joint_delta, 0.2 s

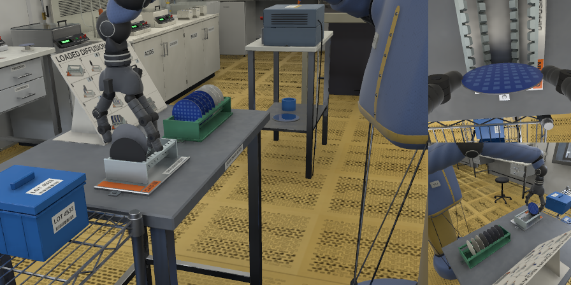R joints 113 -11 -117 65 -72 33 14, 841 246 114, 0 -1 -100, -87 49 -1, 116, tips 0 -57 177, 15 60 179, -15 103 172. Torso joints 609. Base. Camera 629 1397 505, 0 -94 -34, -100 1 -4

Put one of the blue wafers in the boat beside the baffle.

R491505502508509485508485t500503500i500495500m500500500 B500500500
